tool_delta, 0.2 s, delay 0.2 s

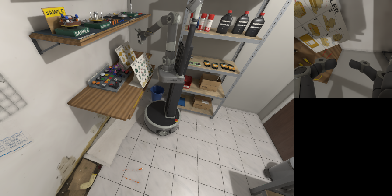R -98 478 1769, -56 50 65, -19 -85 49, 30, tips 0 -28 158, 30 124 157, 0 25 161, -30 125 157. Base. Camera 1689, 3 67 75, 100 -5 0

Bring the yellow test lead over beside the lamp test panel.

R501500499500500500499t500500500i500500500m500500500r500499501 B500500468
